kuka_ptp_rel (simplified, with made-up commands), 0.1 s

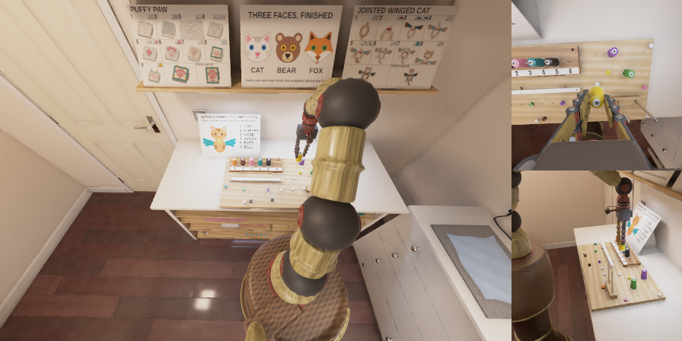R joints 41 15 25 87 0 53 -9, 476 -388 1120, -2 0 -100, -52 -86 0, 28. Torso joints 326. Base. Camera 41 149 1811, 52 -30 -80, -50 -87 0

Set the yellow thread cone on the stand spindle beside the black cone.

PTP_REL {A1 -1.81, A2 1.86, A3 -0.49, A4 -1.96, A5 0.02, A6 0.57, A7 1.80}
GRIP(1.2)
